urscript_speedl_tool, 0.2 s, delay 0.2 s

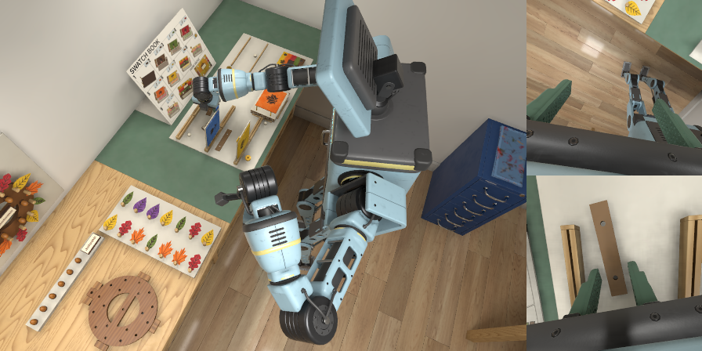R -165 1297 995, 7 96 26, 96 0 -27, 37. L 31 891 327, 0 100 0, 16 0 99, 110. Base. Camera 2120, 5 89 45, 100 -6 0

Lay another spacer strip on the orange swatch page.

speedl(in_tool([0.000, 0.000, 0.000, 0.00, 0.00, 0.00]), a=5) # right
rq_move(255) # right
speedl(in_tool([0.000, 0.000, 0.000, 0.00, 0.00, 0.00]), a=5) # left
rq_move(0) # left
set_base([0.000, 0.000, 0.00])
